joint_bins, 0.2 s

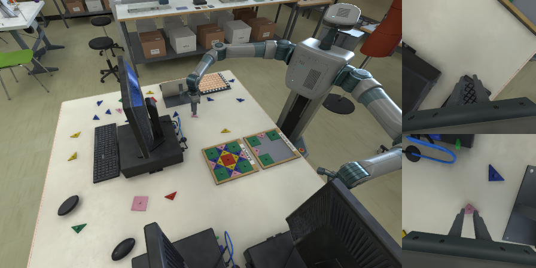R joints 86 47 -95 71 -90 82 -139, 705 -428 42, 0 0 -100, -30 -95 0, 26. L joints 87 56 -89 79 89 -88 -43, 661 477 90, 0 0 -100, -91 -41 0, 26. Torso joints 589. Base. Camera 1306 369 959, -42 -50 -76, -77 64 0

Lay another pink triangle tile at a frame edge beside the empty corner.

125 126 128 124 128 126 125 52 128 128 128 128 128 128 128 51 128 128 128 128
